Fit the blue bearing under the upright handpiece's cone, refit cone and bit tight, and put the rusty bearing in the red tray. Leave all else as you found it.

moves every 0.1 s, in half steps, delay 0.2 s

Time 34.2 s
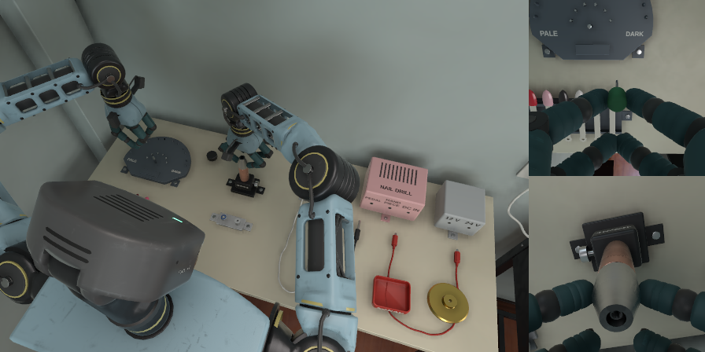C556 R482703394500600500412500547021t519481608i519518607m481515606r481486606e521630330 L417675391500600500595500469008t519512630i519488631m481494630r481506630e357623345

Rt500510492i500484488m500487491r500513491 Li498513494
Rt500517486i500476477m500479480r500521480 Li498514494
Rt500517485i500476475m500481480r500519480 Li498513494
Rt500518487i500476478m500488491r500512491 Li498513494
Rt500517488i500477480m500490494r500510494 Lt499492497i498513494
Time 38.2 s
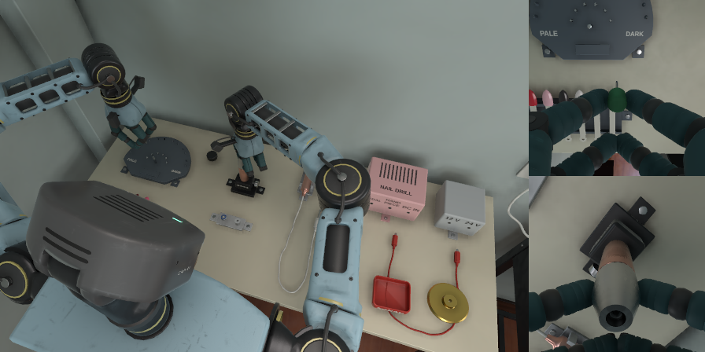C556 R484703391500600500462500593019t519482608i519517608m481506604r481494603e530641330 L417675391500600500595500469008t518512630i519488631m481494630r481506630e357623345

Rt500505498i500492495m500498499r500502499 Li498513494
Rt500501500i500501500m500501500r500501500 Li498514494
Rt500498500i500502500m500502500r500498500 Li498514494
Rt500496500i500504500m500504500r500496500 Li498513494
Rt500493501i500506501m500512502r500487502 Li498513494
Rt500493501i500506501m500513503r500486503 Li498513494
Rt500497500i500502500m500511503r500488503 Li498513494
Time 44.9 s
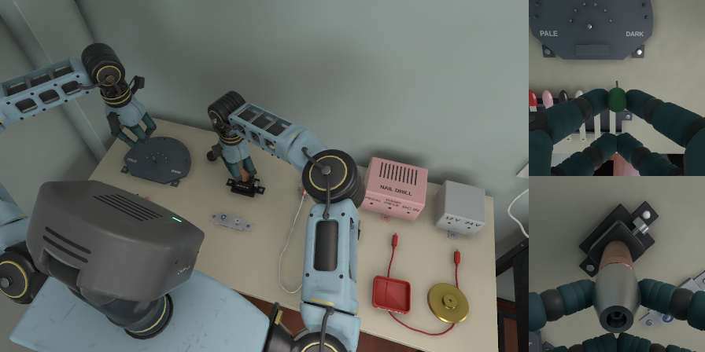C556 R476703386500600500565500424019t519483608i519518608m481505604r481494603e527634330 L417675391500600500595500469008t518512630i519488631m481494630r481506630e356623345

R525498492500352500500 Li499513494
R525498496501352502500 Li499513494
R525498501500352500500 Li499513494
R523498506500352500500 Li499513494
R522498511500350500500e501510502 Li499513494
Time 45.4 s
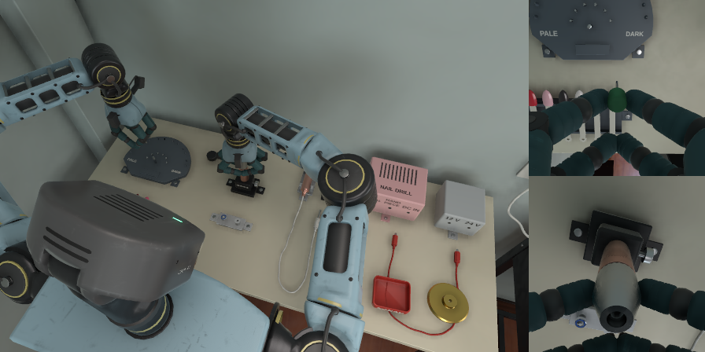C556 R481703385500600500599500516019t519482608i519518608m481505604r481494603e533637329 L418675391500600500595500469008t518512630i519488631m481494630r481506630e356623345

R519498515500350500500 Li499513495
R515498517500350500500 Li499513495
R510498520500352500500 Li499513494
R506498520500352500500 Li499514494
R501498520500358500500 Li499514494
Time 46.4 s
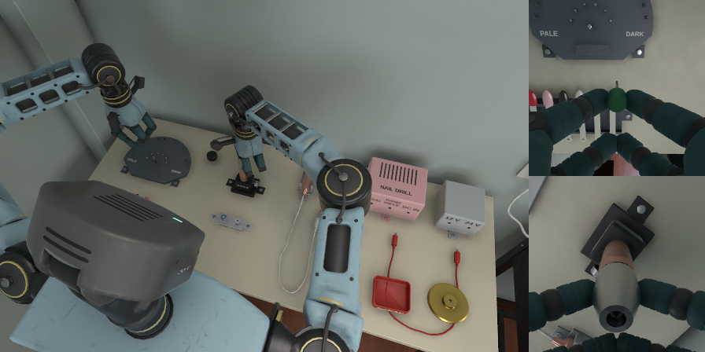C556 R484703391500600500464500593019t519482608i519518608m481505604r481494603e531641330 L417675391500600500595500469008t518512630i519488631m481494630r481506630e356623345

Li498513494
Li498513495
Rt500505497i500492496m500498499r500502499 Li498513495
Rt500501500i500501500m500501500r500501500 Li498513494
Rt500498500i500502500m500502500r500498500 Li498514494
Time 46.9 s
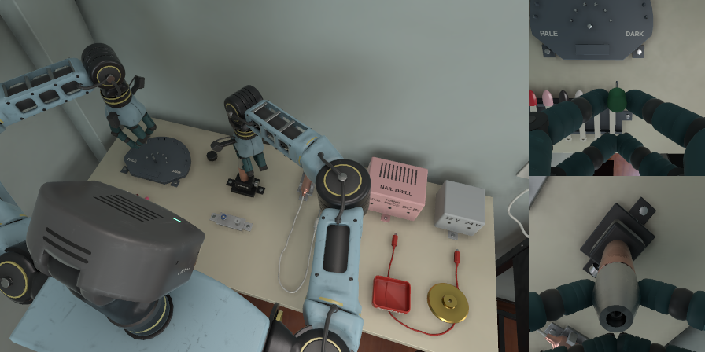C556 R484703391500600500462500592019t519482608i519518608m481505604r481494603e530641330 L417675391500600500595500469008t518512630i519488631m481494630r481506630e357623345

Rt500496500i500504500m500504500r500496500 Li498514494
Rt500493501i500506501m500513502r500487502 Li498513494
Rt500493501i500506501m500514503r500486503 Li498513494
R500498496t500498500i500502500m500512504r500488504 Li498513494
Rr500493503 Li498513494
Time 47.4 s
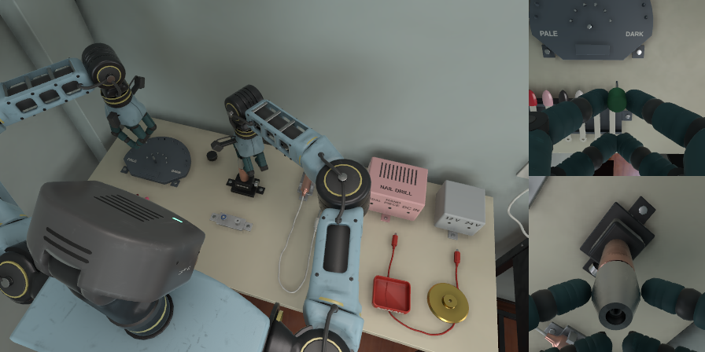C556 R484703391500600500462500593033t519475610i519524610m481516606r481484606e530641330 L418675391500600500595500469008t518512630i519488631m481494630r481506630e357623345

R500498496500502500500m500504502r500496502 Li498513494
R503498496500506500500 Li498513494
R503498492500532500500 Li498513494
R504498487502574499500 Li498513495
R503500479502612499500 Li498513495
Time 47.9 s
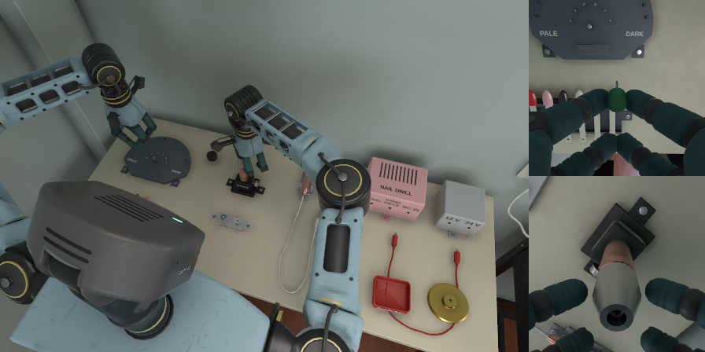C556 R484703391500600499466501594033t519476609i519524609m481523609r481477609e531641330 L417675391500600500595500469008t518512630i519488631m481494630r481506630e356623345

R501500475500634500500e512484496 Li498513494
R496498475500642500500 Li498514494
R492498475500646500500 Li498514494
R486498478500646500500 Li498513494
R484498481501648502500 Li498513494
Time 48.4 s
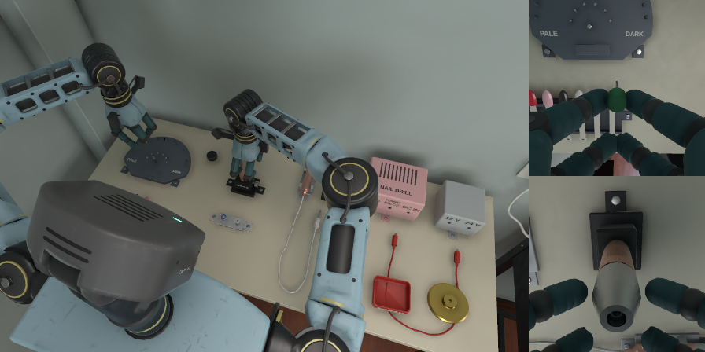C556 R484703387501600500550500587033t519476609i519524609m481524609r481477609e533638329 L418675391500600500595500469008t518512630i519488631m481494630r481506630e356623345

R481500485501648502500 Li498513494
R479498490500648500500 Li498513494
R478498493500648500500 Li498513494
R477498498500648500500 Li498513494
R479500504500648500500 Li498513495
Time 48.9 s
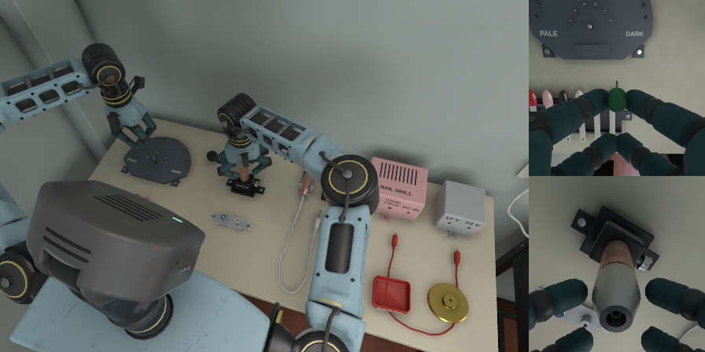C556 R480703385500600500600500503033t519476609i519524609m481524609r481477609e532636329 L418675391500600500595500469008t518512630i519488631m481494630r481506630e356623345

R481500507500646500500e467490506 Li498513495
R484498513500646500500 Li498513494
R486498516502648499500 Li498514494
R489498519502648499500 Li498514494
R494500519500648500500 Li498513494
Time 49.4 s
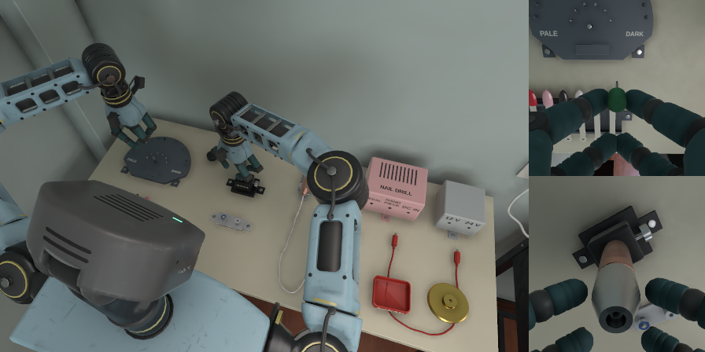C556 R476703387500600500555500416033t519476609i519524609m481524609r481477609e526634330 L417675391500600500595500469008t518512630i519488631m481494630r481506630e357623345

R499498521500646500500 Li498513494
R506498520500646500500 Li498514494
R506498517502622499500 Li498513494
R506498508502580499500 Li498513494
Li498513494
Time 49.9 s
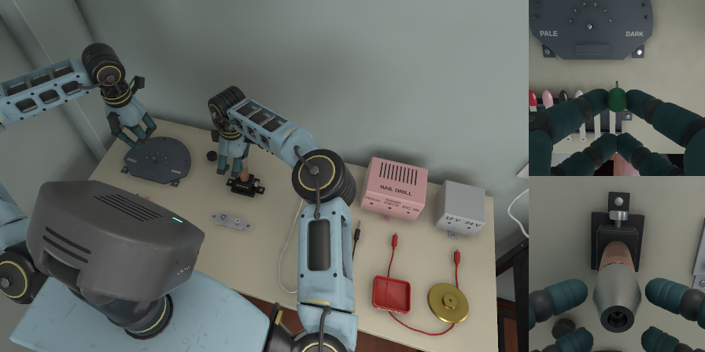C556 R476703391500600499460499408033t519476609i519524609m481524609r481477609e521634331 L417675391500600500595500469008t518512630i519488631m481494630r481506630e357623345

R502498499 Li498513494
Li498513494
Li498513494
Rt500506500i500494500m500494500r500506500 Li498513495
Rt500505499i500496499m500496499r500504499 Li498513495
R501500497t500509495i500487492m500487492r500513493 Li498513494
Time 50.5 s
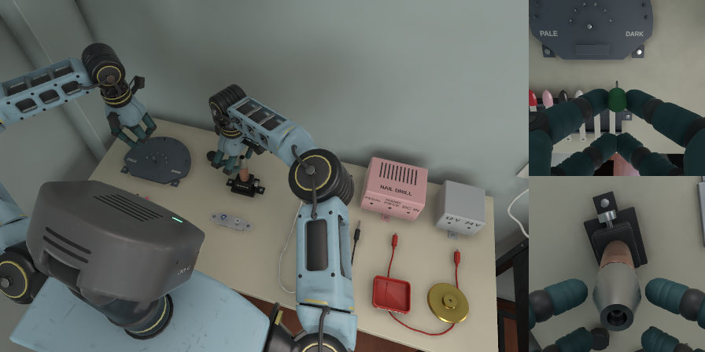C556 R476703392500600500445500417032t519476609i519524609m481523609r481477609e520634331 L417675391500600500595500469008t518512630i519488631m481494630r481506630e357623345

Rt500505500i500495500m500495500r500505500 Li498514494
Rt500499501i500501501m500497502r500503502 Li498514494
Rt500502499i500496498m500499501r500501501 Li498513494
Rt500510492i500484488m500488491r500512491 Li498513494
Rt500516486i500476478m500480480r500520480 Li498513494
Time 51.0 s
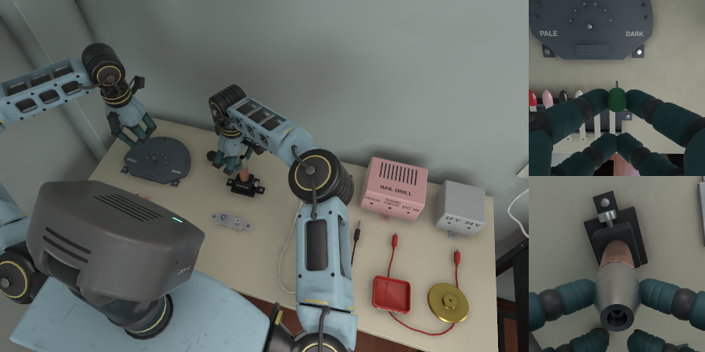C556 R476703392500600500445500417023t519481609i519520609m481515608r481486608e520634331 L417675391500600500595500469008t518512630i519488631m481494630r481506630e357623345

Rt500517485i500475475m500481480r500519480 Li498513494
Rt500517487i500475477m500487491r500513491 Li498513494
Rt500517488i500476479m500489493r500511493 Li498513494
R500498496501492502500t500516489i500477481m500490494r500510494 Li498513494
R499498494500480500500t500515490i500478482 Li498513495
R498498487500442500500t500514490i500479483m500491493r500509493 Li498513495
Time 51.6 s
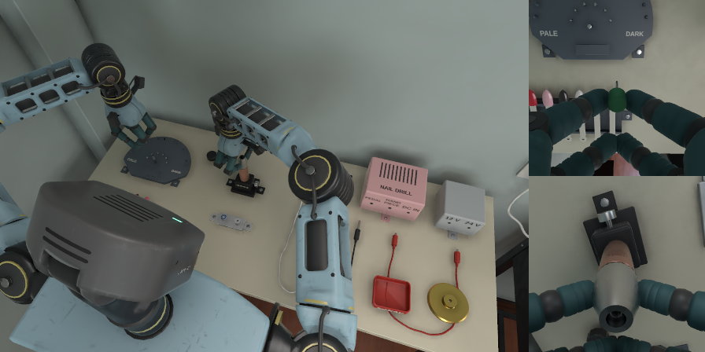C556 R476703392500600500445500416018t519483607i519517608m481505602r481495602e520634331 L417675391500600500595500469008t518512630i519488631m481494630r481506630e357623345

R497498481500404500500t500513491i500480484m500492494r500508494 Li498513494
R497498477500374500500t500513492i500481486m500493495r500507495 Li498514494
R501498475500360500500t500512492m500494495r500506495 Li498514494
R505498475500356500500t500512493i500482487m500494495 Li498513494
R510498475500354500500t500511493m500495496r500506496e525500496 Li498513494
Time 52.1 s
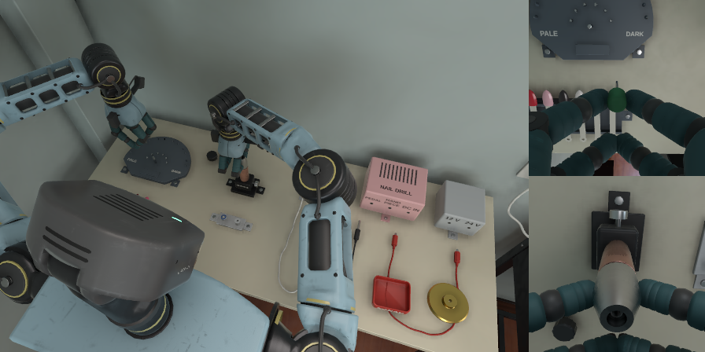C556 R475703390500600500495500400018t519483607i519517608m481505603r481495603e523634330 L417675391500600500595500469008t518512630i519488631m481494630r481506630e356623345

R515498477500354500500r500505496e527500495 Li498513494
R519498479500354500500i500483488 Li497513494
R521498485500354500500 Li497513494
R523498488498354501500 Li497513494
R525498492498354501500 Li497513494
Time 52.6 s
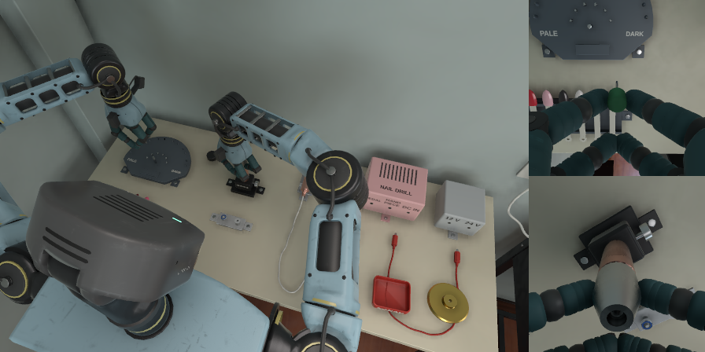C556 R477703386500600500582500443019t519483608i519517608m481506603r481495604e529635329 L417675391500600500595500469008t518512630i519488631m481494630r481506630e357623345

R526498498500354500500 Li497513495
R524498503501354502500t500510494m500496497r500504497 Li497513495
R523498506500354500500 Li497513494
R522498511500354500500 Li497514494
R517498516500354500500 Li497514494
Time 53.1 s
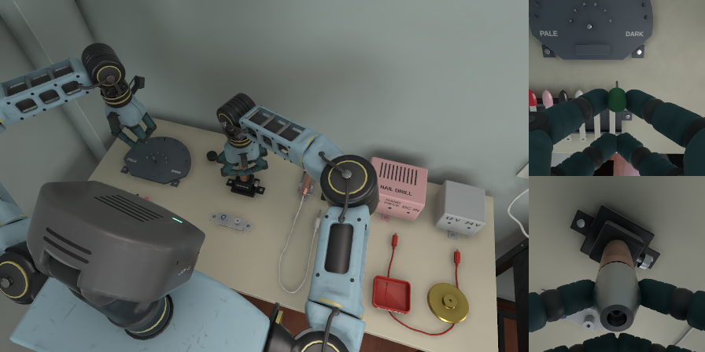C556 R482703385500600500592500539019t519483608i519517608m481506603r481495604e533637329 L417675391500600500595500469008t518512630i519488631m481494630r481506630e357623345

R514498518500354500500 Li497513494
R510498520500354500500e487510505 Li497513494
R504498521500354500500i500484489e480508506 Li497513494
R499498521500360500500 Li497513494
R498496514500398500500 Li497513494
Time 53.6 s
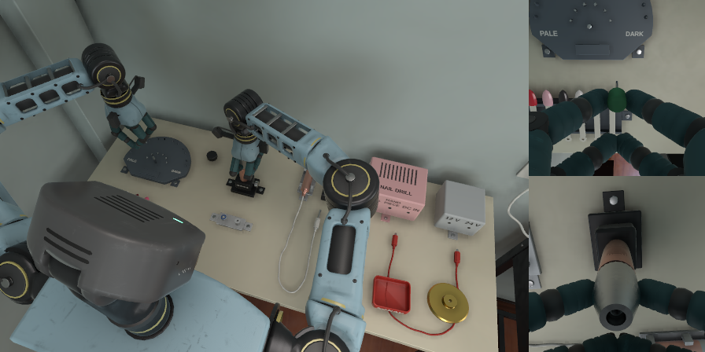C556 R485702389500600500516500599019t519483608i519517608m481506603r481494604e532640329 L418675391500600500595500469008t518512630i519488631m481494630r481506630e356623345

R498492505500442500500 Li497513494
R500492500 Li497513494
Lt501492497i497513495
Li497513495
Li497513494
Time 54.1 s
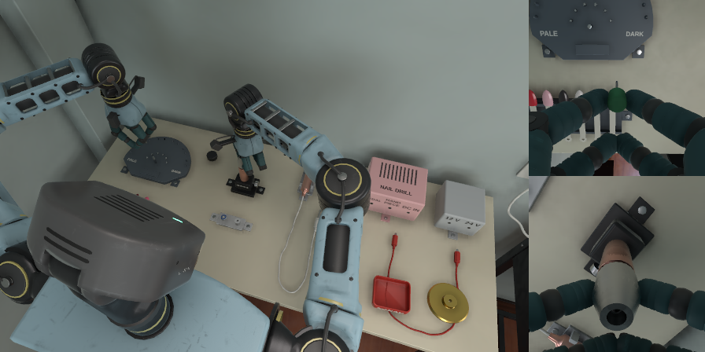C556 R484702391500600500462500593019t519483608i519517608m481506603r481494604e530640330 L417675391500600500595500469008t518512630i519488631m481494630r481506630e356623345

Li497514494
Li497514494
R501492497 Li497514494
R501480497 Li497513494
R504462494 Li498513494
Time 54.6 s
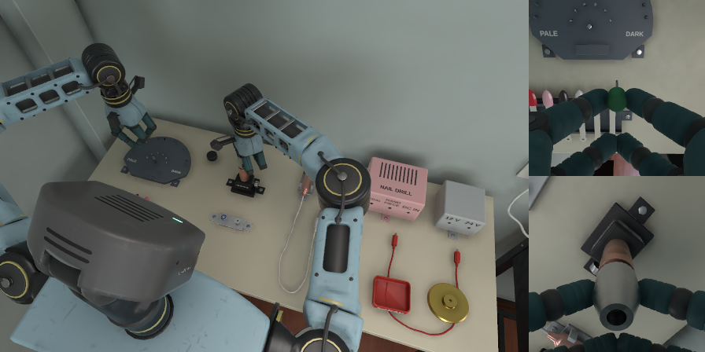C556 R484701391500600500462500593019t519483608i519517608m481506603r481494604e530640330 L417675391500600500595500469008t519512630i519488631m481494630r481506630e357623345

R507442487 Li498514494
R527440461500514500500 Li498513494
R557452422500540500500 Li498513494
R582480388500570500500 Li498513494
R593510370500598500500 Li498513495
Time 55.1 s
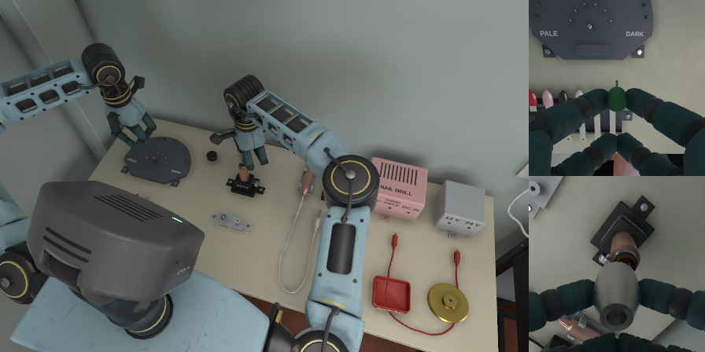C556 R487692387500600500469500595019t519483608i519517608m481506603r481494604e537635327 L417675391500600500595500469008t519512630i519488631m481494630r481506630e357623345

R578552379498612501500e611498432 Li498513495
R549598407498620501500 Li498513494
R524634441496608502500 Li498514494
R507654465496588502500 Lt499492497i498514494
R500646482498558501500 Li498514494
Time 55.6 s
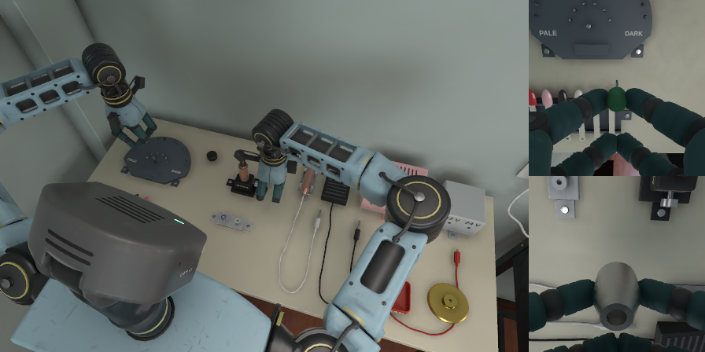C556 R501704367500600501539499592019t519483608i519517608m481506603r481494604e557636316 L418675391500600500595500469008t519512630i519488631m481494630r481506630e356623345

R499624489500532500500 Li498514494
R499592494 Li498514494
R500560496 Li498514494
R500536496 Li498514494
Li498514494
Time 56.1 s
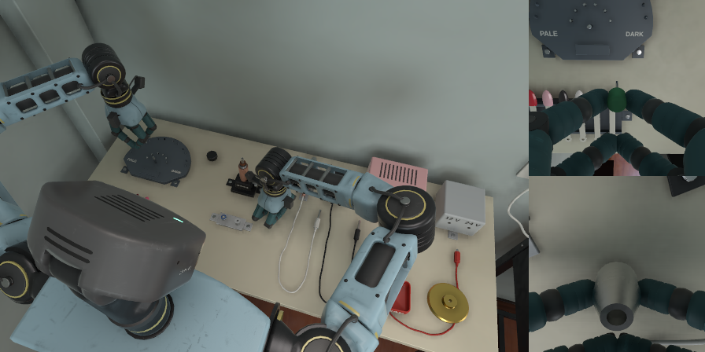C556 R501727365500600499562500579019t519483608i519517608m481506603r481494604e556646319 L418675391500600500595500469008t518512630i519488631m481494630r481506630e356623345

Li498514494
Li498514494
Li498514494
Li498514494
Rt500508496i500487492m500497498r500503498 Li498514494
Rt500503498i500495497m500499499r500501499 Li498514494
Rt500499500i500501500m500501500r500499500 Li498514494
Rt500497500i500503500m500503500r500497500 Li498514494
Rt500495500i500505500m500505500r500495500 Li498514494
Rt500493501i500506501m500513503r500487503 Li498514494
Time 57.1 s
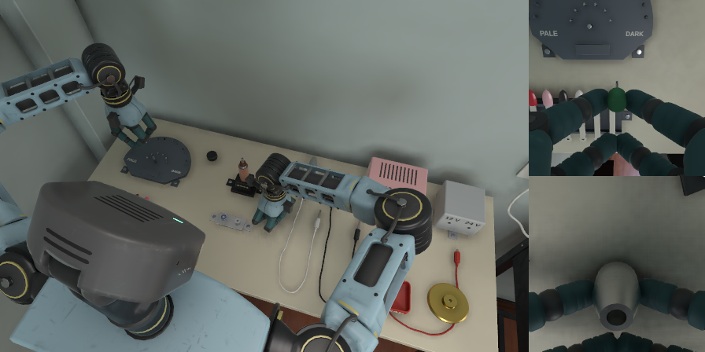C556 R501729365500600500562500579022t519481608i519519609m481507604r481493604e556647319 L418675391500600500595500469008t518512630i519488631m481494630r481506630e356623345

Rt500495501m500513504r500487504 Li498514494
Rt500499500i500501500m500511504r500489504 Li498514494
Rt500501500 Li498514494
R502492499 Li498514494
R502480499t500501500m500502501r500498501 Li498514494
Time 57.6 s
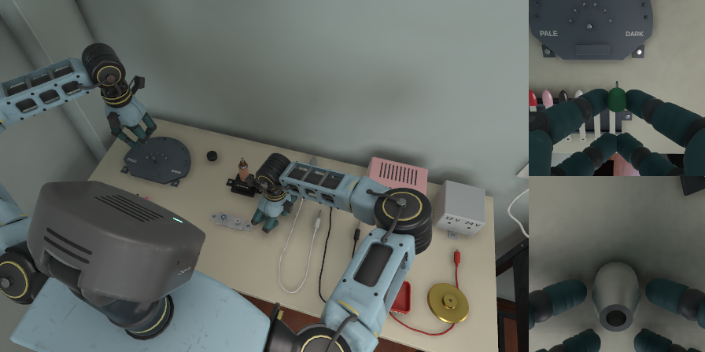C556 R501730365500600500562500579033t519475609i519524609m481521608r481479608e556647319 L418675391500600500595500469008t518512630i519488631m481494630r481506630e356623345

R501450497 Li498514494
R501418497e509458491 Li498514494
R501384497e508444489 Li498514494
R500360500e508432485 Li498514494
R496346505 Li498514494
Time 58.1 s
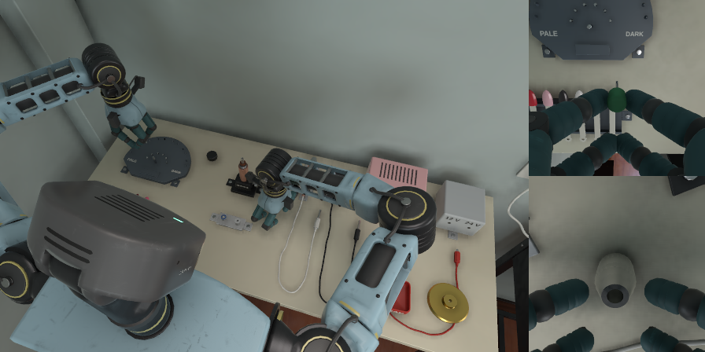C556 R501721365500600500562500579032t519476609i519524609m481523609r481477609e557642317 L418675391500600500595500469008t518512630i519488631m481494630r481506630e356623345

R487346514 Li498514494
R464376543 Li498514494
R438418577 Li498514494
R418464603 Li498514494
R411500611 Li498514494
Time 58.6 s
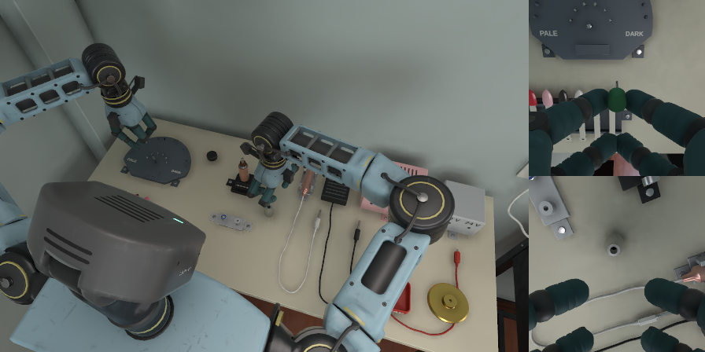C556 R498693369500600500562500579031t519476609i519524609m481523609r481477609e552631319 L418675391500600500595500469008t518512630i519488631m481494630r481506630e357623345

R429540586 Li498514494
R456568550 Li498514494
R481570521 Li498514494
R496554505 Li498514494
R500532500 Li498514494
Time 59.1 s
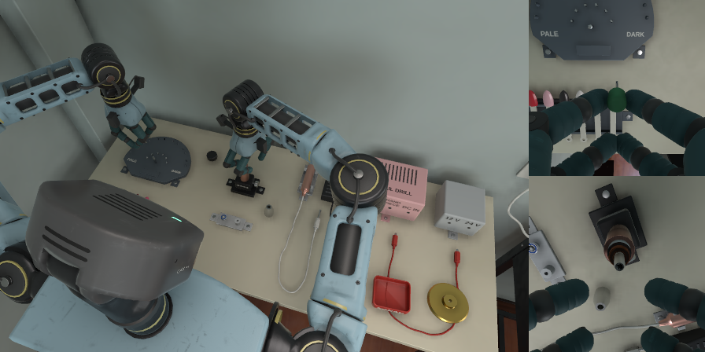C556 R484697386501600499562501579031t519476609i519524609m481523609r481477609e534637329 L417675391500600500595500469008t518512630i519488631m481494630r481506630e357623345

Li498514494
Li498514494
Li498514494
Li498514494
Li498514494
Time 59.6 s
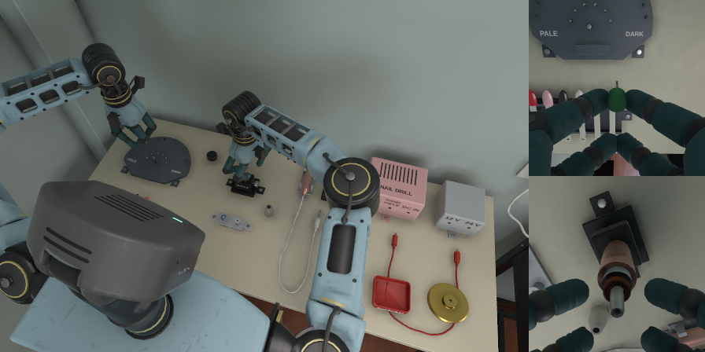C556 R483703387500600500562500579031t519476609i519524609m481523609r481477609e534639329 L417675391500600500595500469008t518512630i519488631m481494630r481506630e356623345

R504504498t500501499i500498499m500498499r500502499 Li498514494
R504510498t500505497i500493496m500493496r500507496 Li498514494
R504514498t500502500i500497499m500497499r500503499 Li498514494
Rt500505498i500492496m500492496r500508496 Li498514494
R501504497t500500501i500499501m500499501r500501501 Li498514494
Rt500504498i500494498m500494498r500506498 Li498514494
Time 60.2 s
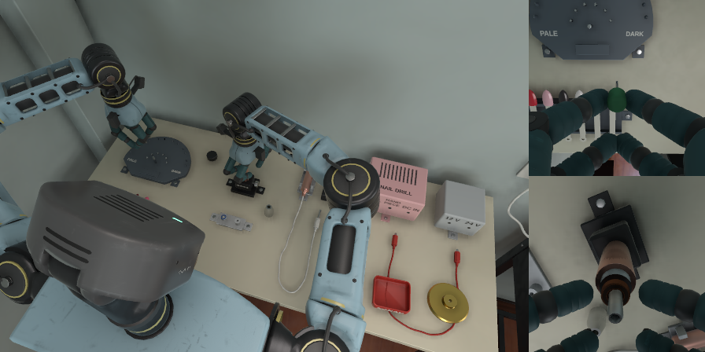C556 R484704387500600500562500579024t519479608i519520607m481519607r481481607e534640329 L417675391500600500595500469008t518512630i519488631m481494630r481506630e356623345

Rt500499502i500503503m500504503r500496503 Li498514494
Li498514494
Li498514494
Rm500502501 Li498514494
Rt500505500i500496500m500496500r500505500 Li498514494
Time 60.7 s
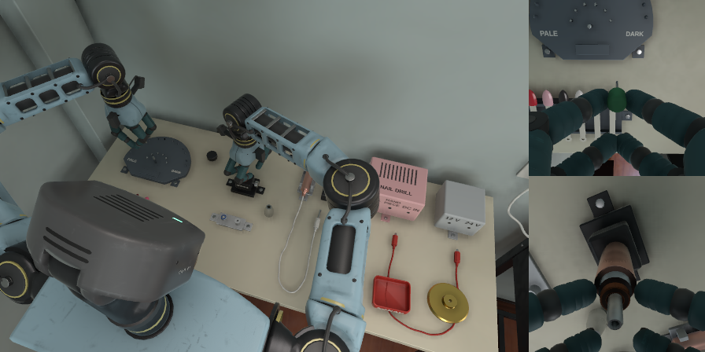C556 R484705387500600500562500579023t519480609i519519609m481520609r481480609e534640329 L417675391500600500595500469008t518512630i519488631m481494630r481506630e356623345

Ri500495500m500495500r500505500 Li498514494
Rt500505500r500505500 Li498514494
Rt500499500i500495500m500495500r500505500 Li498514494
Rt500499500i500501500m500495500r500505500 Li498514494
Rm500495500r500505500 Li498514494
Rm500495500r500505500 Li498514494
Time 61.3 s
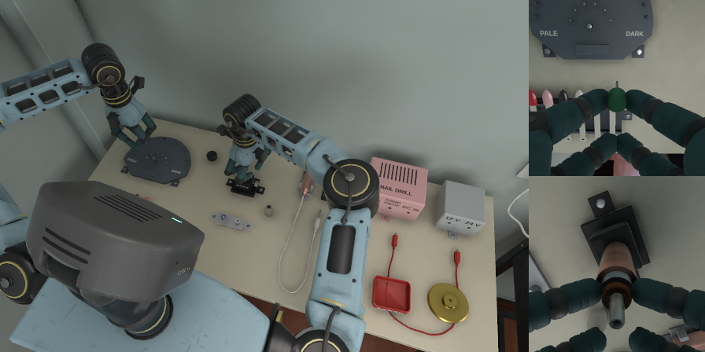C556 R484705387500600500562500579016t519483609i519515609m481514609r481487609e534640329 L417675391500600500595500469008t518512630i519488631m481494630r481506630e357623345

Rm500495500r500505500 Li498514494
Rm500495500r500505500 Li498514494
Rm500495500r500504500 Li498514494
Rt500503498i500495497m500497497r500503497 Li497514494
Rm500498497 Li497514494
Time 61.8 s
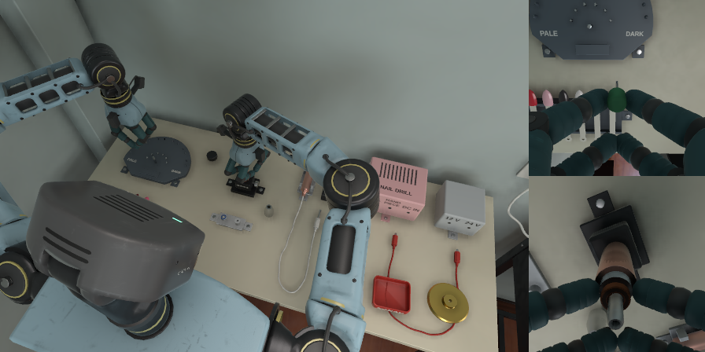C556 R484705387500600500562500579018t519483609i519517609m481507609r481494609e534640329 L417675391500600500595500469008t518512630i519488631m481494630r481506630e356623345

Rt500504498i500495498m500497497r500503497 Li497514494
Rr500504497 Li497514494
Rt500504498i500495497m500496497 Li497514494
Rt500505498i500494497r500505497 Li497514494
Rt500505497i500493496m500495496r500505496 Li497514494
Rm500494496r500506496 Li497514494
Rt500506497i500492495 Li497514494
Rt500506496i500491494m500493495r500507495 Li497514494
Li497514494
Rt500507495i500490493m500492494r500508494 Li497514494
Li497514494
Rt500508495i500489492m500491493r500509493 Li497514494
Li497514494
Rt500509494i500487491r500510492 Li497514494
Rm500490492 Li497514494
Li497514494
Rt500510493i500486490m500489491r500511491 Li497514494
Li497514494
Lt501492497i497514494
Li497514494
R501496497 Li497514494
R501494497500502500500 Lt500492497i497514494
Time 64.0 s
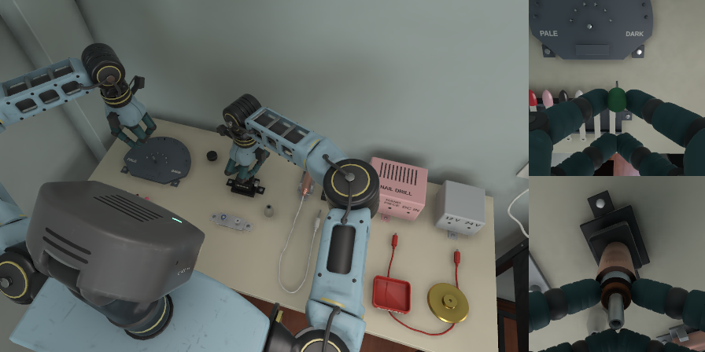C556 R484705387500600500561500579015t519484609i519515609m481506607r481495608e534640329 L417675391500600500595500469008t519512630i519488631m481494630r481506630e357623345

R500492496500516500500 Li497514494
R497492495500536500500 Li497514494
R493490490501572502500e496486500 Li497514494
R487490488501606502500i500485489r500511490 Li497514494
R483492489500632500500t500508495i500488491m500488490r500512490 Li498514494
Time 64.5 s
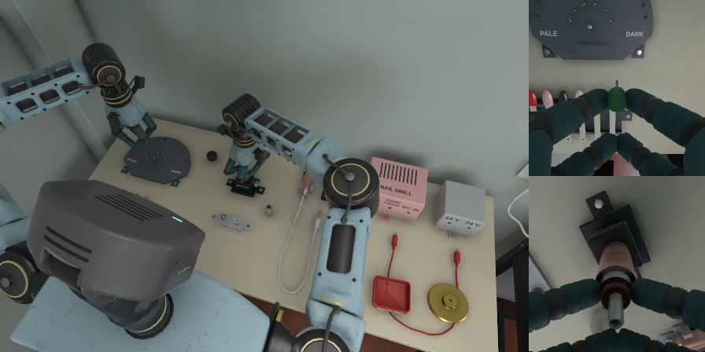C556 R483704386501600500570500572013t519485608i519514608m481506607r481495608e533639329 L418675391500600500595500469008t519512630i519488631m481494630r481506630e356623345

R480492492500636500500 Li498514494
R486492494500602500500 Li498514494
R494492496 Li498514494
Li498514494
R501494497 Li498514494
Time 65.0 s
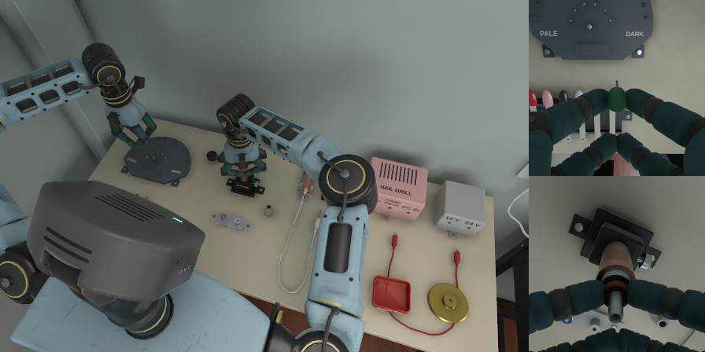C556 R480703385500600499600500501009t519487607i519512607m481505607r481495607e531636329 L417675391500600500595500469008t519512630i519488631m481494630r481506630e356623345

Li498514494
Li498514494
Li498514494
Rt500511492i500484486m500484485r500516485 Li498514494
Li498514494
R499494498502510499500t500512491i500483485m500483484r500517484 Li498514494
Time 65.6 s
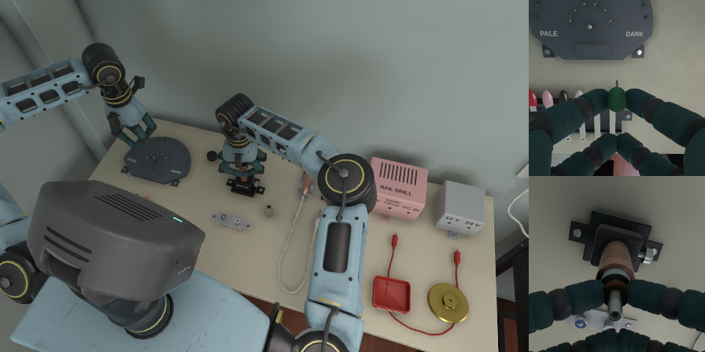C556 R480703385500600499600500495009t519487608i519512607m481505607r481495607e531636329 L417675391500600500595500469008t519512630i519488631m481494630r481506630e356623345

R497494499502524499500i500482484r500517483 Li498514494
R493492499502554499500m500482483r500518483 Li498514494
R487490502501588502500 Li498514494
R484488504501618502500t500513490i500481482m500482482r500518481 Li498514494
R484486508500634500500 Li498514494
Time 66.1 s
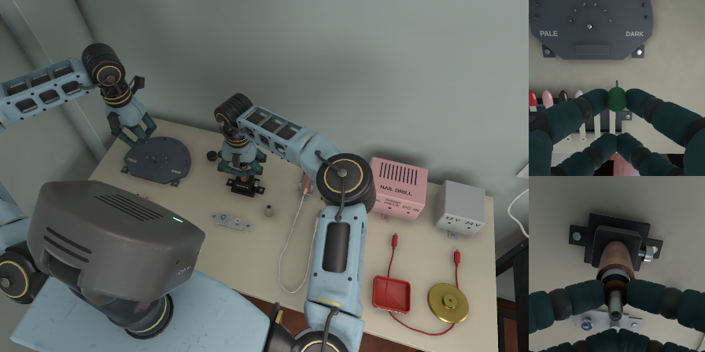C556 R479703385500600500598499478008t519487607i519512608m481505607r481496607e530636329 L417675391500600500595500469008t519512630i519488631m481494630r481506630e356623345

R486486512502640499500t500513489i500480480m500481480r500519480 Li499514494
R489486514502642499500e467488506 Li499514494
R493486517502642499500t500514489i500479479r500520479e468488503 Li499514494
R497484520500642500500i500479478m500480479r500520478e468492503 Li499514494
R501482520500642500500e470490502
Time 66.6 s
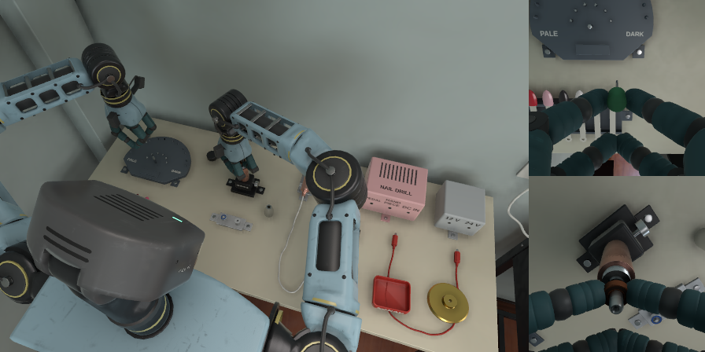C556 R476701388500600500542500409008t519488607i519512608m481505607r481496608e525634330 L417675391500600500595500469008t519512630i519488631m481494630r481506630e356623345

R506482520502644499500t500514488i500478477m500479478r500521477
R512484519502644499500t500515487i500478475m500479477r500521476
R515484517502644499500
R514486511500618500500i500477474m500479476r500521475
R512490505500576500500
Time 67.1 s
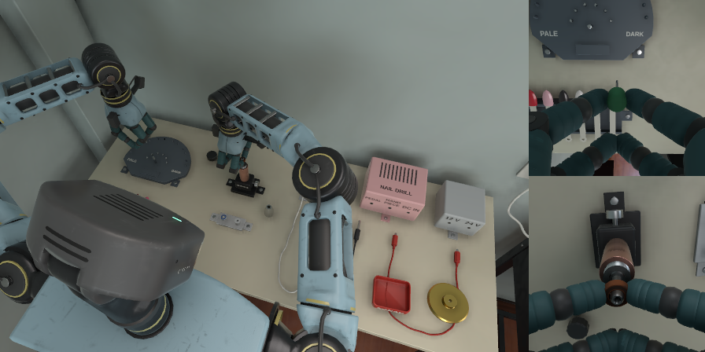C556 R476700392500600500447500415008t519488607i519512608m481505607r481496607e521632330 L417675391500600500595500469008t519512630i519488631m481494630r481506630e356623345

R507492501i500477473m500478475r500522474
R504494498499514498500
hold
hold
hold
